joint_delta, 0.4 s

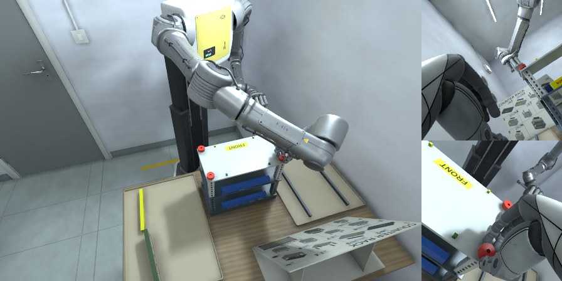R joints 82 41 -99 48 -45 96 43, 646 -197 275, 1 0 -100, -90 44 -1, 16, tips 16 34 134, 25 67 135, 6 65 135, -11 47 60. L joints -26 30 -44 123 28 21 -25, 370 83 162, 74 -52 -42, -34 24 -91, 19, tips 12 -8 134, 22 -42 120, 5 -43 116, -11 -41 115. Torso joints 931. Base. Camera 825 -733 871, -50 50 -71, 72 70 -2

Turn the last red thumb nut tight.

R487518514520523454581485t502534486i498485494m500488495r500500500 L500499500501500499500500t500500500i500500500m500500500r500500500 B500500499
